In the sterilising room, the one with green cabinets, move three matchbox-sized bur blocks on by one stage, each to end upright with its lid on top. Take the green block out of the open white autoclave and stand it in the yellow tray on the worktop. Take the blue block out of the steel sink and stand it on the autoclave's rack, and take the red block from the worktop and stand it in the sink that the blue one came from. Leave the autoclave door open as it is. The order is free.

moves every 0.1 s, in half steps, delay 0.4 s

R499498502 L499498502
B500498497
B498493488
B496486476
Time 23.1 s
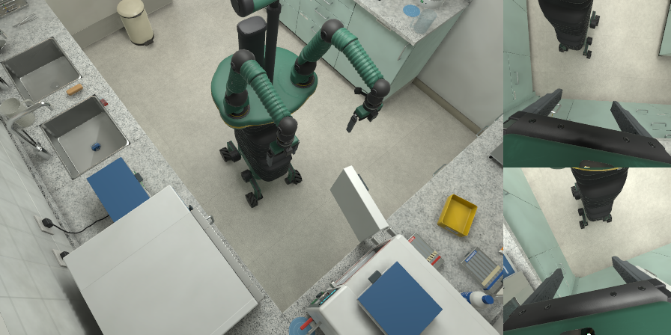C566 R531821403500600500587500548110e490742469 L624823447500600500587500549110e581744512

B495479464
B494473453
B492468444
L488494499 B490464437
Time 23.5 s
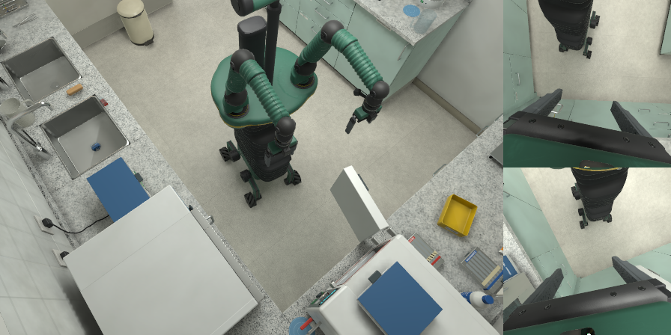C566 R528821403499600500589501546110e488742469 L621823444499600500589501546110e579744510

B489462430
B488460426
B487458424
B487458425
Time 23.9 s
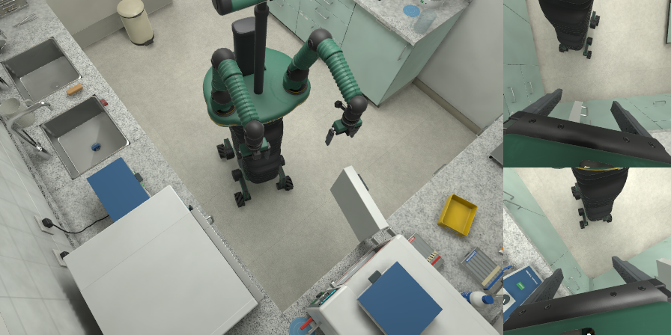C566 R495822399500600500595500532110e469742471 L594823425500600500595500532110e565744499

B488459427
B489461431
R502496504 B491465437
B492469444
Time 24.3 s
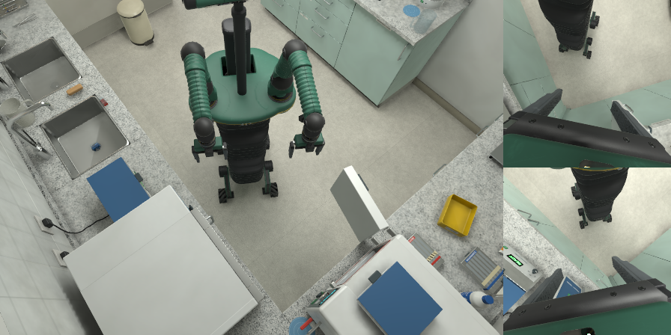C566 R455822403500600500599500513110e440742479 L557823409500600501599500513110e540744485

B493474454
B495480465
B497487476
B498494488
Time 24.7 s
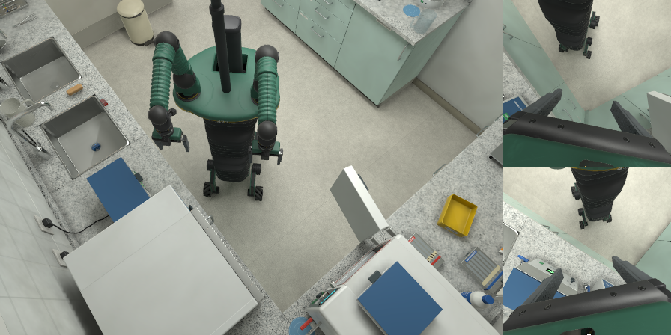C566 R408822417501600500599499489110e416742493 L509822399501600500599499489110e515744477

B500497493
B503495487
B506489476
B508483464
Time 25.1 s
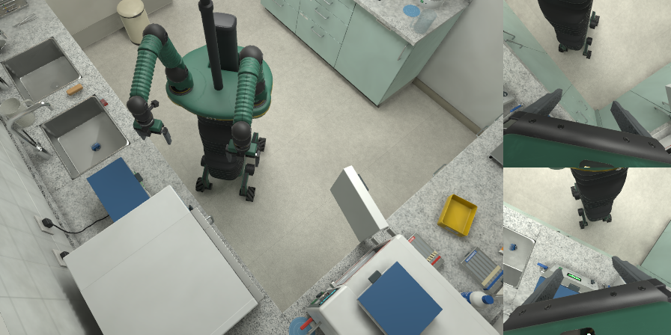C566 R390822426501600500598499480110e404742502 L489822399501600500598499480110e500744476

B510479453
B511475443
B513472436
B514469430
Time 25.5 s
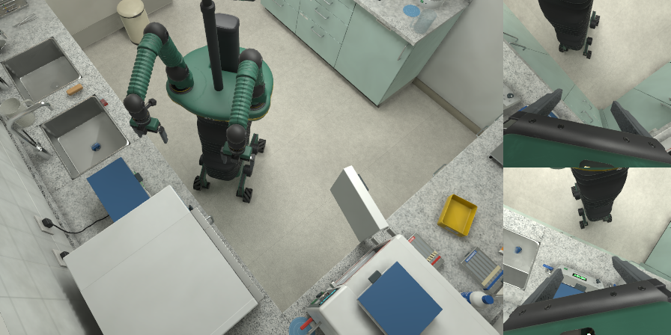C566 R385821429499600500597501474110e400742504 L482823396499600500597501474110e495744473

B514468426
B514468425
B514468425
B514468428
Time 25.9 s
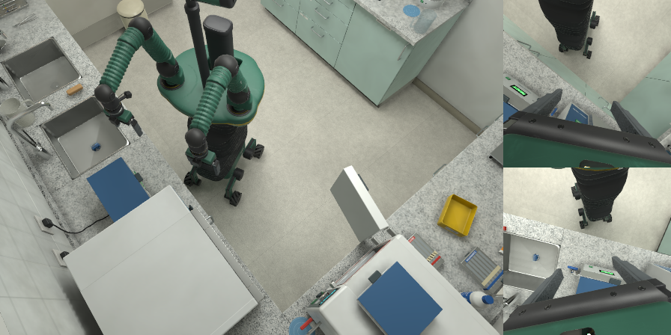C566 R353821442500600500590500457110e385742512 L442823392500600500590500457110e473744466

B513470433
B512474439
B511477447
B509481457
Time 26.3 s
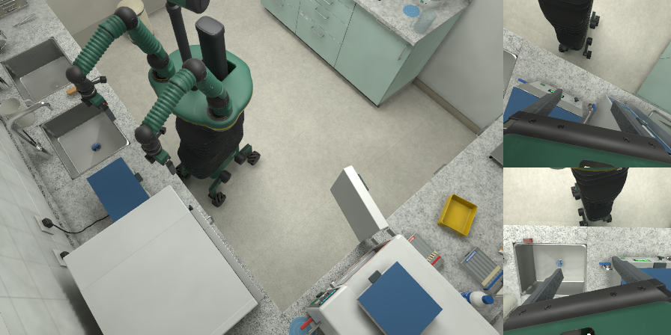C566 R321821465500600500578500437110e368742527 L397823396500600501578500437110e444744461

B506486468
B504492480
B502497492
hold
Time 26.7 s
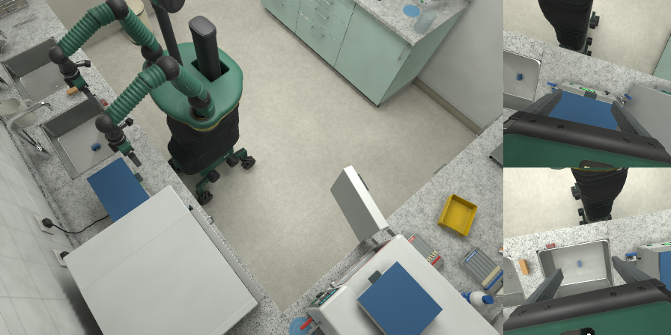C566 R300822489501600500566499425110e357742541 L362823408501600500566500425110e419744463

hold
hold
hold
hold
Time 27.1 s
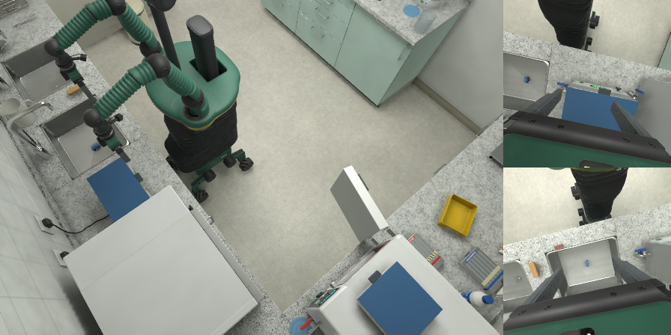C566 R295822496500600500562500421110e354742547 L353822412501600500562500421110e410744464

hold
hold
hold
hold
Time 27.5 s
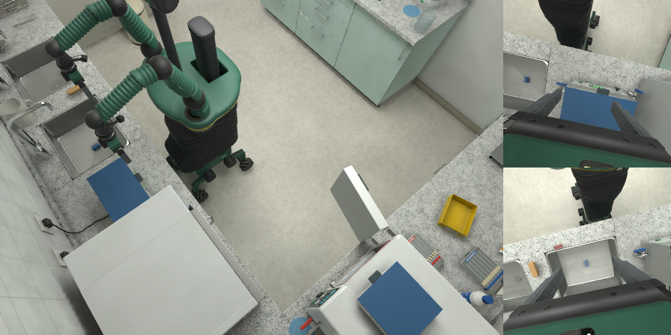C566 R296821495500600500562500421110e354742547 L353823411500600500562500421110e410744464

R500500507500494497460 L503494492492496501467
R495504514496484495460 L502488484479492501500
R488510526494470488460 L501480473465486503500
R482516537492458484464 L497472465452482506500
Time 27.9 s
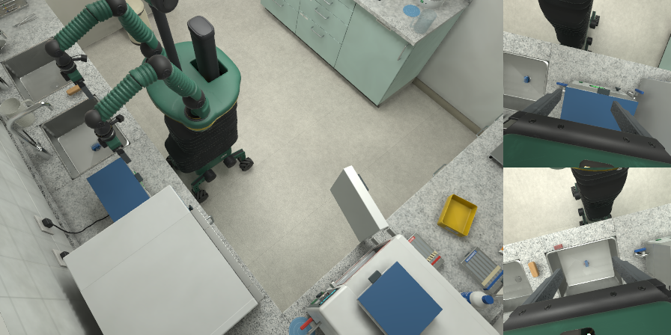C566 R296821496500600500562500421110e354742547 L353823411500600500562500421110e410744464

R477522543487448480500 L482462464446484514500
R474524548483444479500 L467454467446488521500
R472524549478442483500 L451444478450494529500
R472522549474442485500 L440438492453500535500
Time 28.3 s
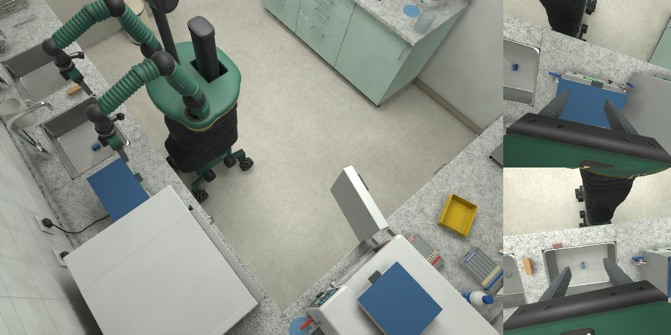C566 R294823499507600498573494432066e352742547 L354820406500598482568487428077e413742468

R474520551471444488500 L429432514460508540500
R474520551466446492500 L422430533466516544500
R475518552462448494500 L420432555475522546500
R477516550460450497500 L421438573482526547500
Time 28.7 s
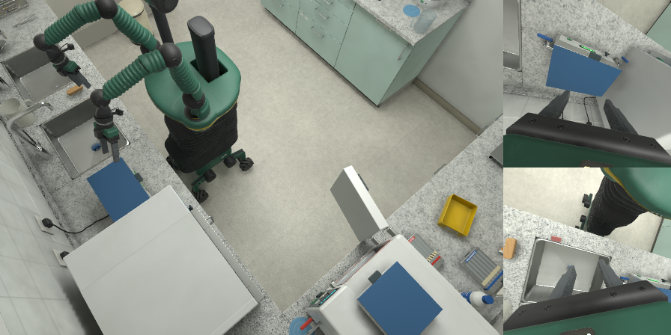C566 R288829508523597491592475470051e343745547 L345811400487583446577474441077e420740476

R478516551458452503500 L428446588488530541500
R478516551455454506500 L439456592495532536500
R478514551453456512500 L460470572499526524500
R481514551453460515500 L478482549501516516500
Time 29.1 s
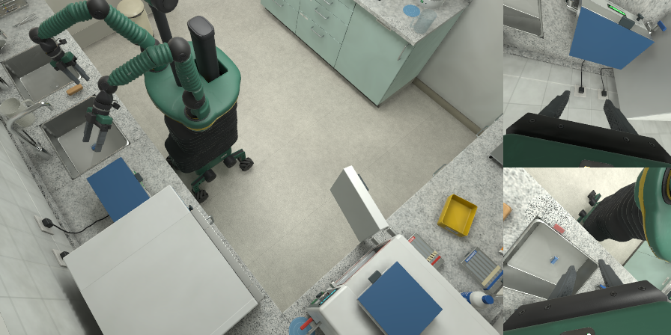C566 R281833519536591478593467515051e332749551 L329797408457561433576485437077e428739482

R488522541459466514500 L489490524501510508500
R495534526467474510500 L497494510
R503542510482484507500 L500496503500502503500
R508540496
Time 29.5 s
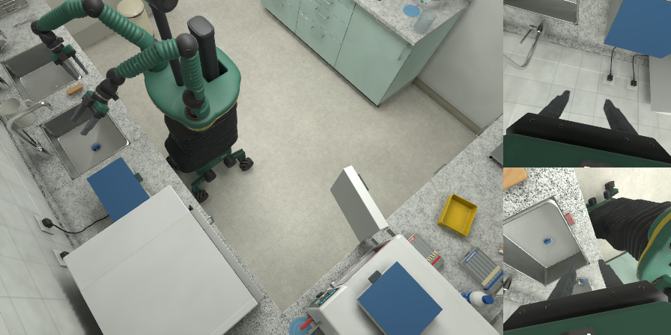C566 R276837530542583462583483554051e323754559 L317789424433546442565498424077e435740487

R510522493 L505498496
R506506495
hold
hold
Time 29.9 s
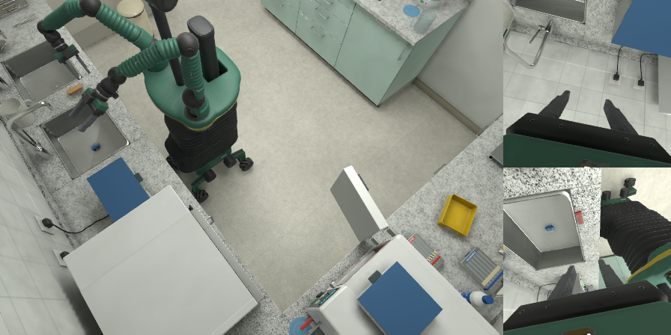C566 R275845535544576453573500569051e316760566 L315789427430544444562500422077e436740488

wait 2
R504494501 L506496499
L506494499
R504494501
hold
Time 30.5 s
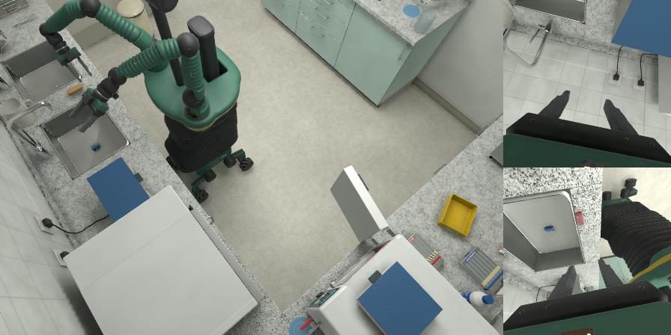C566 R275848534544577453573500568051e316760566 L315789427429544444562500422077e436740488

hold
hold
R504500498 L506500499
R504508498e498512499 L506508499e500512497
R503520500e498526499 L504520501e500526497
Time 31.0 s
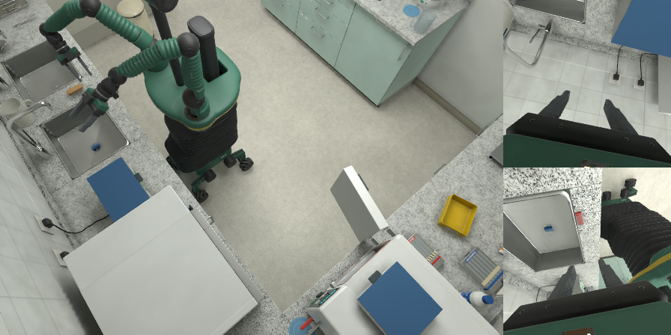C566 R275847535544577453573500568051e316760566 L315788427429544444562500422077e436740488

R503532500e499538502 L503534500e498538499
R503542500e497544500 L503544500e496542499
R503552500e494548501 L503554500e494542501
R503548500e494546501 L504548498e494542501
R503540500e497544500 L503540500e497542500
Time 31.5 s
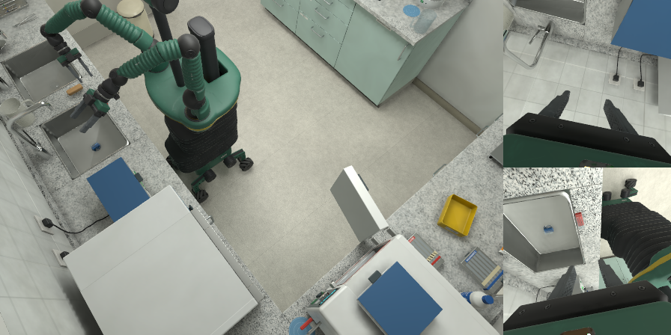C566 R275850534544577453573500568051e316763566 L315791427429544444562500422077e436742488

R504536501e500542500 L504536501e498542499
R504538501e500542500 L506538499e498542499
R503536500e500542500 L504536498e498542499
R503536500e498544499 L503536500e498542499
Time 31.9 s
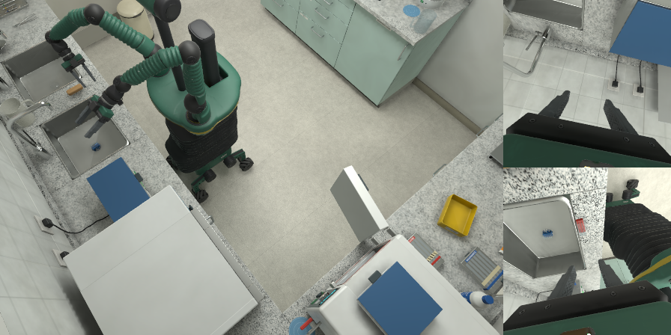C566 R275861534544577453573500568051e315772566 L315802427430544444562500422077e436751488

R503536500e500544500 L503538500e498542499
R503540500e497544500 L503540500e498542499
R503538500e497544500 L503538500e498542499
R503538500e497544500 L503540500e498542499
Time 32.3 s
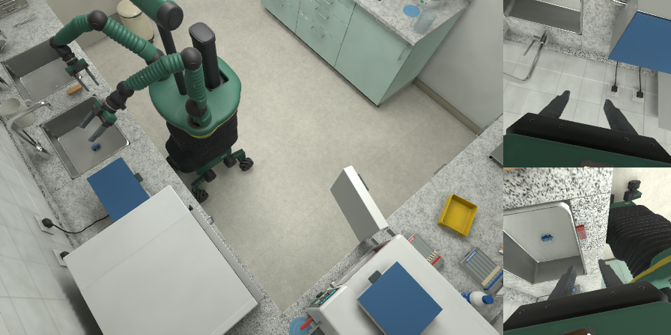C566 R275869535544577453573500568051e315781566 L315810427430544444562500422077e436760488

R503538500e500544500 L503540500e498542499
R503538500e500544500 L504538501e500542500
R503532500e500542500 L504532501e501542498
R503520500e503534500 L503522500e501536498
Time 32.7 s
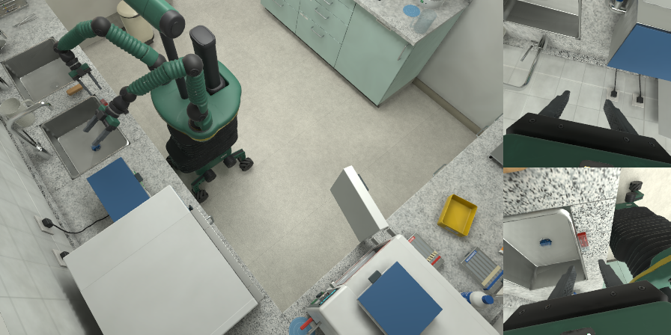C566 R275878535544577453573500568051e315790566 L315819427430544444562500422077e436769488

R503508500e501518498 Le501520498
hold
hold
hold
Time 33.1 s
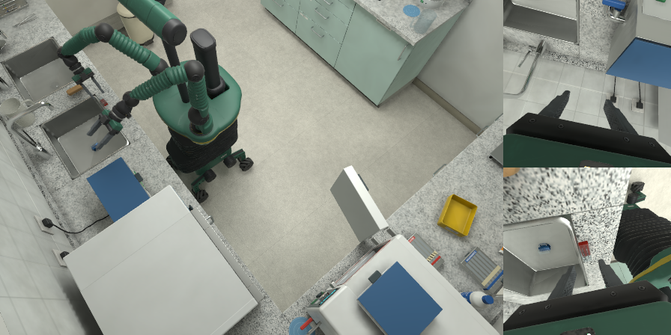C566 R275887535544577453573500568051e316799566 L315828427429544444562500422077e436779488

hold
R509510494
R516524489
R518536486
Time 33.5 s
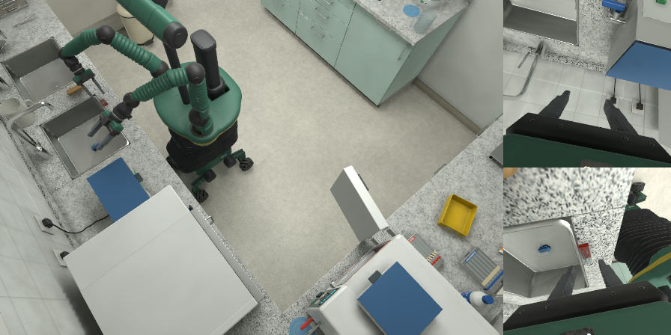C566 R275888535544577453573500568051e316801566 L315829427429544444562500422077e436781488

R515540487
R509534492
R504524498499500502500
R503510500
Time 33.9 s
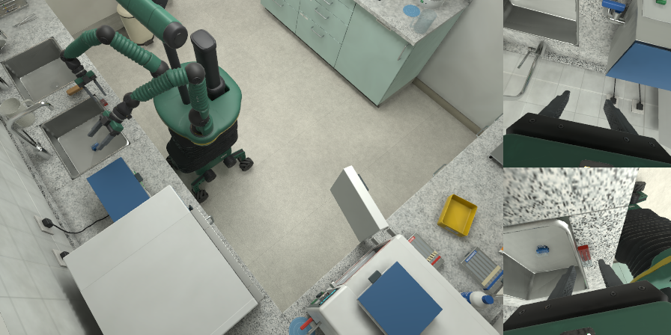C566 R277892533544577453573500568051e316801566 L315829427429544444562500422077e436781488

hold
R503498500
R503498500500500500460
R503498500500500500460
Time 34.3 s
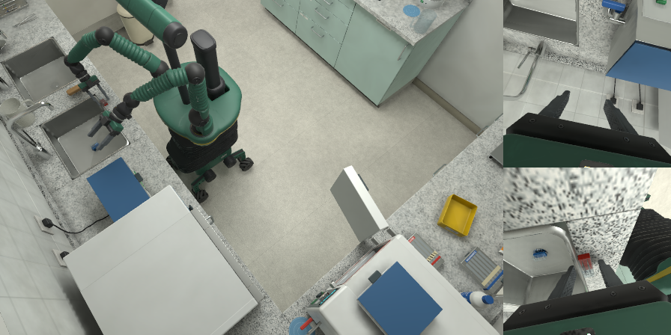C566 R279899532544576453573500568051e314803566 L315829427430544444562500422077e436781488

R503496500500500500460
R503496500500500500467
hold
hold
hold
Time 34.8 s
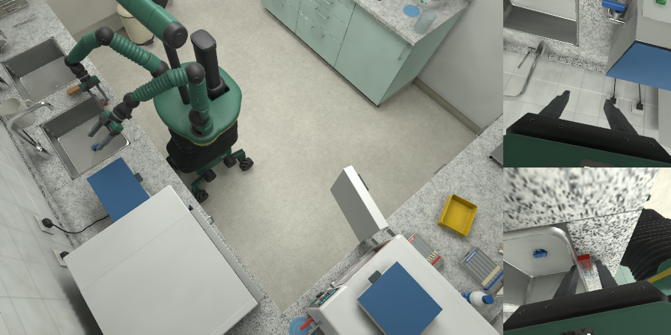C566 R279899532544576453573500568033e314803566 L315829427429544444562500422077e436781488

hold
R503484500
R503468500
R502446497
R503434490 L506498499
R501446463500502500500
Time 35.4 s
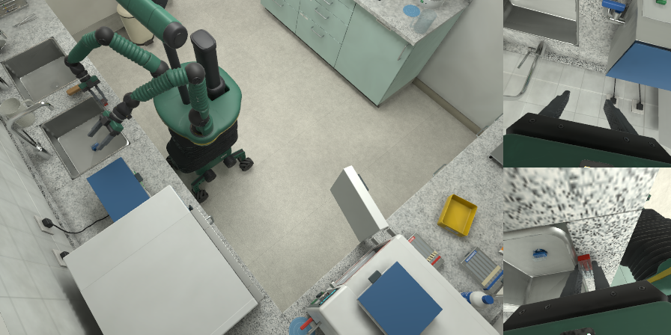C566 R279899532544576453573500568023e314803566 L315829427430544444562500422077e436781488

R497470432
R494490410500504500500
R492502398500506500500 L501498498
R493506394500506500500
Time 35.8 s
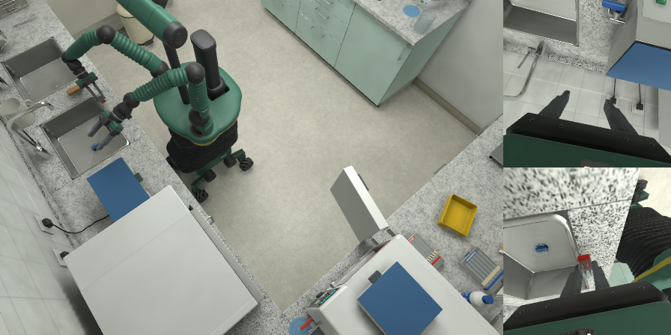C566 R278892531544577453573500568023e318800565 L315829427430544444562500422077e436781488

R493504394
R493504394499504502500
R495508395499506502500
R495516401499506502500
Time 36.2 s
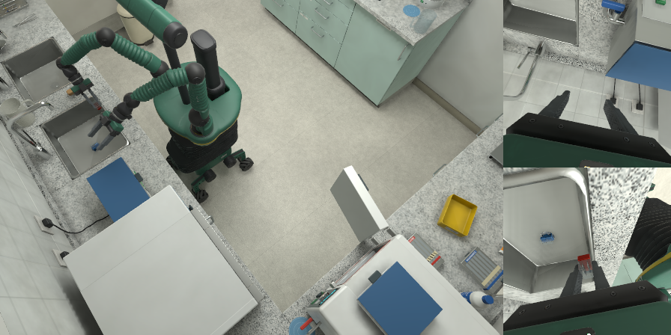C566 R277887513543577452575500566023e317800559 L315829427430544444562500422077e436781488

R498526410499506502500
R502544426
R505560438
R509578452e478538466
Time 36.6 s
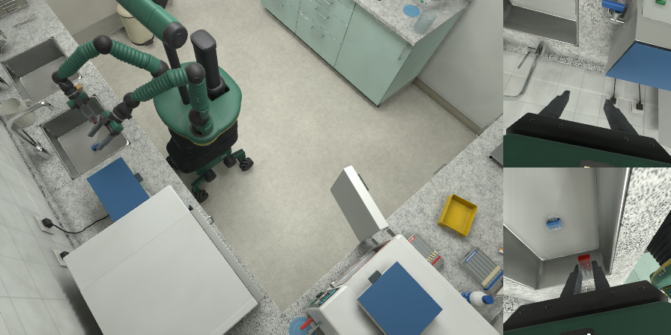C566 R276889491542577451577499564023e314804551 L315829427430544444562500422077e436781488

R512590461
R512596469
R511596476
R507594485
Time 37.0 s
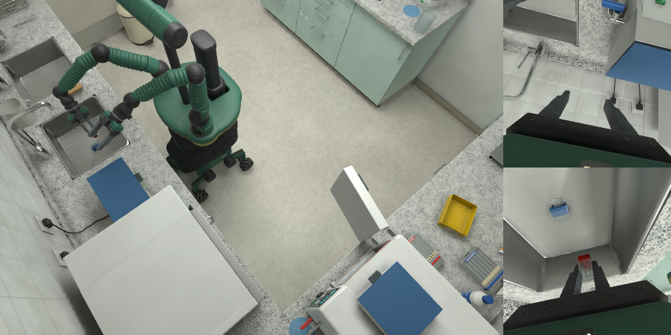C566 R276898474541576450578499563023e309811543 L315829427429544444562500422077e436781488

R504588495
R503576500
R502562501
R502540501
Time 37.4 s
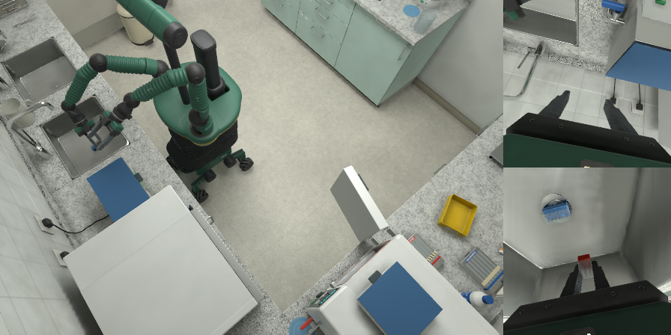C566 R278918467541576450578499563023e304821537 L315829427429544444562500422077e436781488

R502522501
R502508501
R502502501502502501524
hold
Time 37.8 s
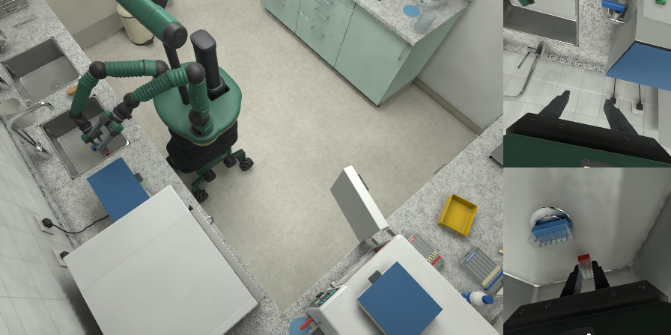C566 R279936466541576450578500562023e299832535 L315829427429544444562500422077e436781488

R503496500500500500500
R503496500
hold
hold
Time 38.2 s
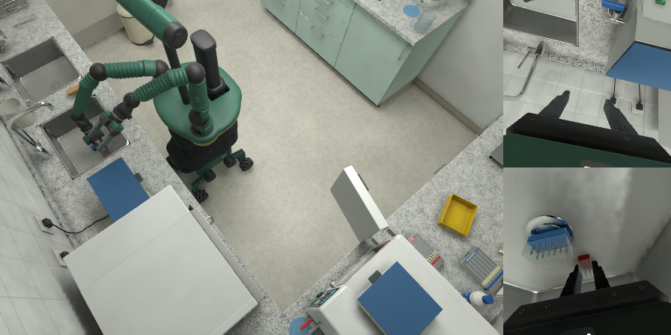C566 R279939466540577450579500562030e299834535 L315829427429544444562500422077e436781488

R500484503
R498470503
R492450507
R485440513500500500530
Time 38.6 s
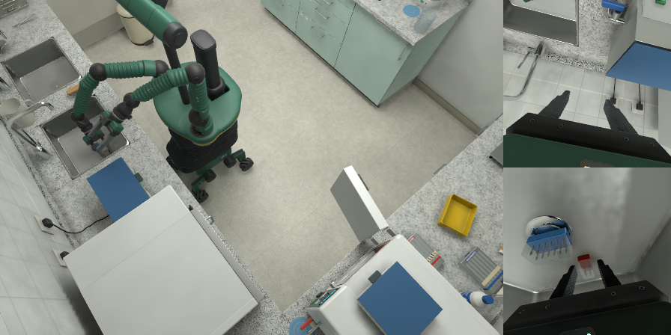C566 R279939466540577450579500562047e299834535 L315829427429544444562500422077e436781488

R466448524498498499500
R448466531495498496500
R438478535495498496500
R440486535495498496500
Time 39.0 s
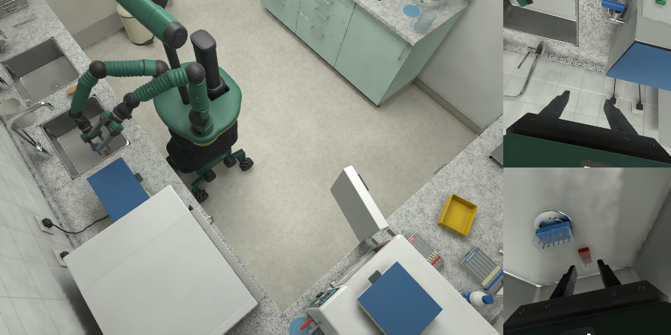C566 R278934467540577450579500562047e300831536 L315829427429544444562500422077e436781488

R455490526
R472494517497500498500
R490496507
hold
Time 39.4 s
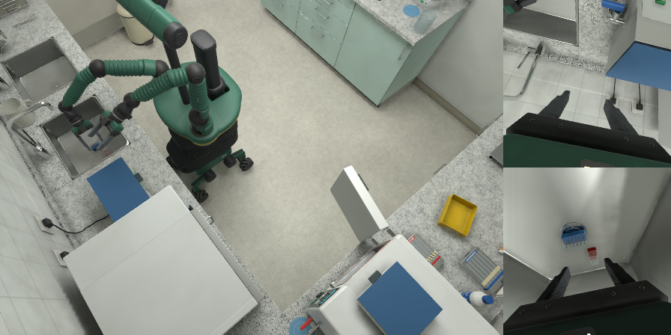C566 R267926472541575448578500563077e298833539 L315829427429544444562500422077e436781488

hold
R503504500
R503516500
R501530498
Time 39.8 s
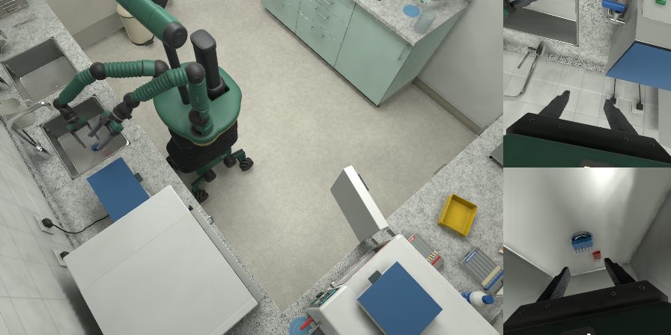C566 R260925476543573447578500563077e295840541 L315829427429544444562500422077e436781488

R500540500
R502540501e499530492
R503532500
R501520498
R502514501
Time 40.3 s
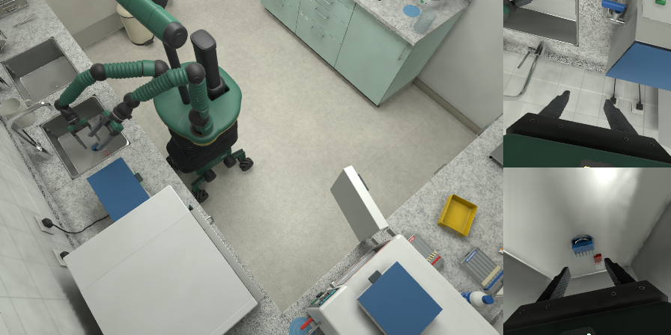C566 R260927476543573447578500563077e294843541 L315829427429544444562500422077e436781488

hold
R503500500
hold
R503496500502502501460
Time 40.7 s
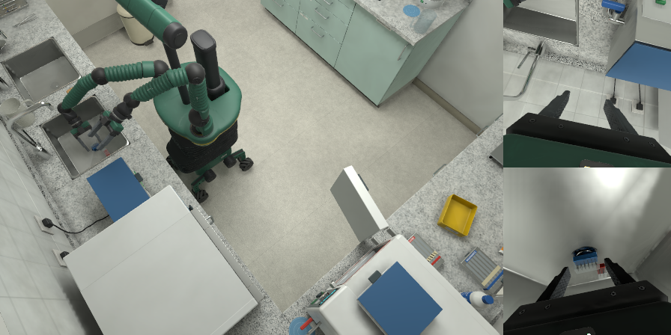C566 R260936476543573447578500563077e294849539 L315829427430544444562500422077e436781488

R503496500502502501460
R503496500500500500460
R503496500500500500460
R502496501499500502460
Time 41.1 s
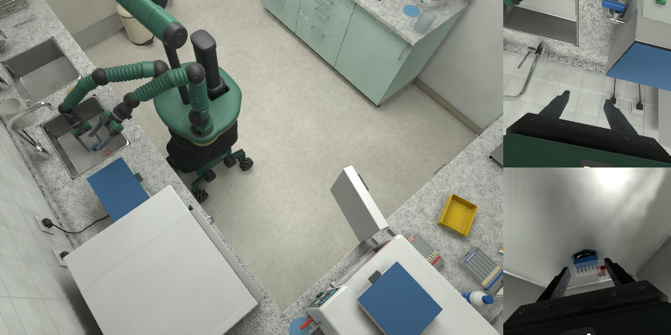C566 R260937476543573447578500563077e294849539 L315829427429544444562500422077e436781488

R502496501499500502490
R503496500500500500490
R503496500500500500490
hold
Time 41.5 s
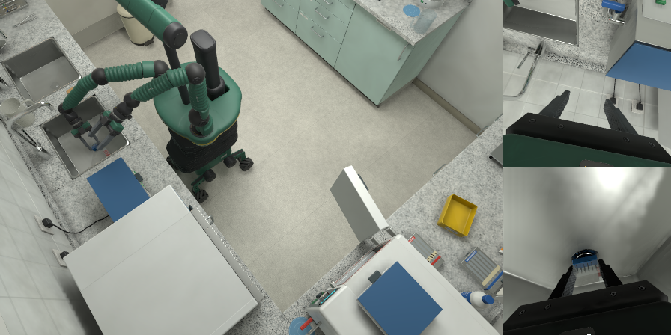C566 R260937476543573447578500563049e294849539 L315829427429544444562500422077e436781488

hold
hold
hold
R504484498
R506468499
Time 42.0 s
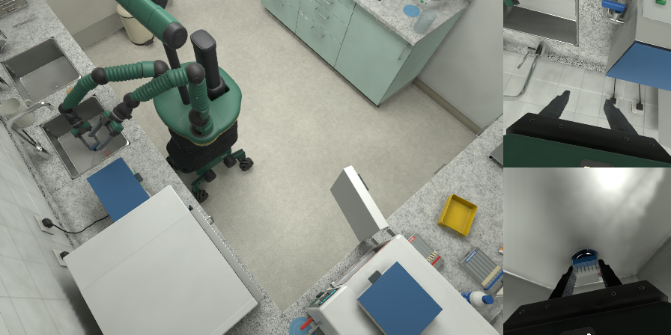C566 R260937476542573447578500563049e294848540 L315829427429544444562500422077e436781488

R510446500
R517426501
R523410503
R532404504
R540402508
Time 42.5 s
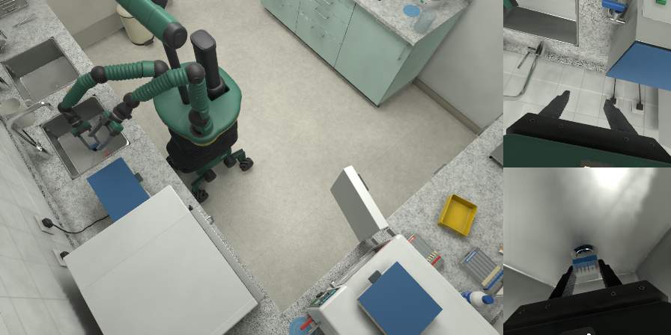C566 R260933476542573446578501562050e294846540 L315829427430544444562500422077e436781488

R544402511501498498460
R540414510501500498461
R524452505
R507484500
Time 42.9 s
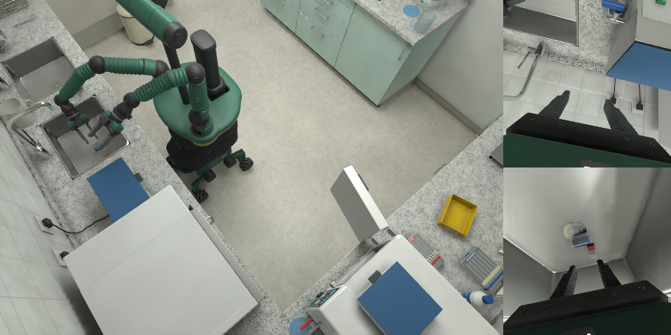C566 R265915477542573446578501562040e298829543 L315829427430544444562500422077e436781488

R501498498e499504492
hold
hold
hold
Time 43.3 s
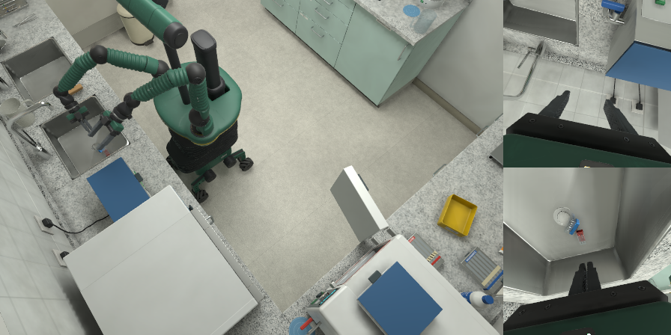C566 R271902479541574447579501562000e305815546 L316829427429543444562500422077e436781488

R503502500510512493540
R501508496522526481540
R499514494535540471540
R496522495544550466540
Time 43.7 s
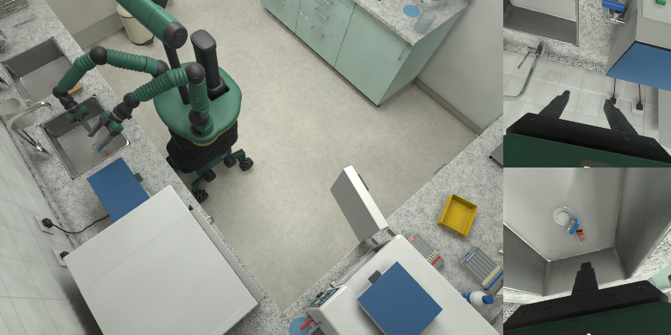C566 R271902479542573447578500562000e305815545 L315829427429544444562500422077e436781488

R495526496550556465540
R492528497551558466529
R492528497550560471500
R492528497551560473500
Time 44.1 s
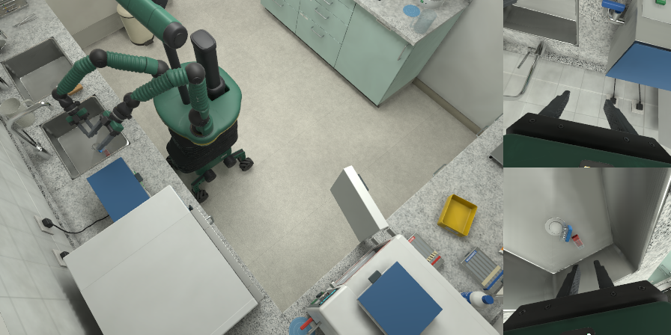C566 R271905478542577452588477541039e305816541 L315829427430544444562500422077e436781488

R494528498551562476500
R494528498550564478500
R494526498550564480500
R494526498552564485500
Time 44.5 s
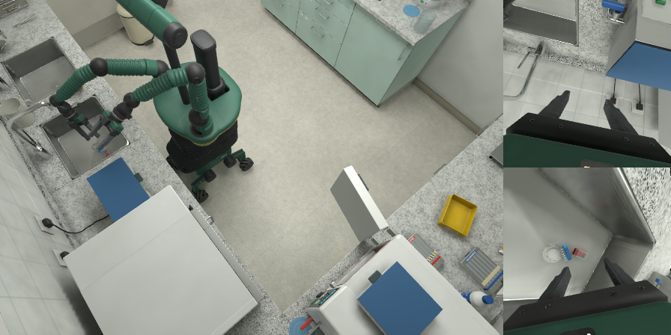C566 R269911477543583463586450488076e305822533 L315829427430544444562500422077e436781488

R495526496551566489500
R495524496549566492500
R495522496548568496500
R497520498547566498500
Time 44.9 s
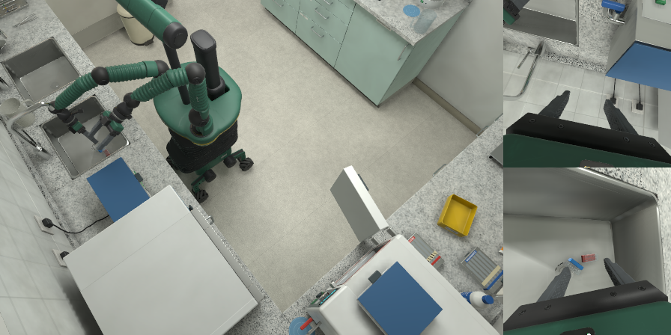C566 R267918477542587476559454434076e305830524 L315829427430544444562500422077e436781488

R498514499537552501500
R501508498524534501500
R501504498513520503500
R500500500506510502500
